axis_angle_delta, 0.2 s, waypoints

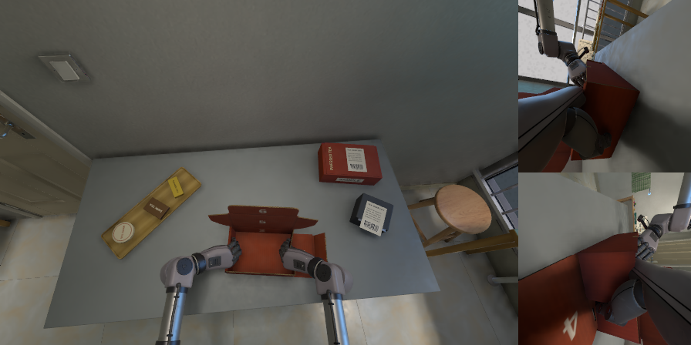R 355 -110 21, 68 8 -73, -12 99 -1, 0, tips 16 40 123, 21 53 126, 5 50 124, -11 48 120, -28 47 109. L 353 109 31, 60 -21 -77, 16 98 -14, 10, tips 12 -37 121, 22 -62 123, 5 -62 123, -12 -61 122, -31 -62 109. Base. Head 0 63. Camera 224 1 905, 45 0 -89, 0 -100 0

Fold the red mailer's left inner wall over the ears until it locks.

right position: -0.6 -0.1 -1.0; rotation: 0.22 -0.73 0.65 1.2; thumb: 0.4 2.8 -1.4; index: -0.2 -2.0 -0.9; middle: 0.0 -0.7 -0.3; ring: 0.0 -0.1 -0.1; little: 0.0 0.0 0.0
left position: -0.1 -0.7 0.0; rotation: -0.77 -0.46 -0.45 3.2; gripper: 1.1; thumb: 0.0 0.0 -0.1; index: 0.0 -0.1 0.0; middle: 0.0 -0.1 0.0; ring: 0.0 -0.1 0.1; little: 0.0 -0.1 0.0
base: 0.0 0.0 0.0
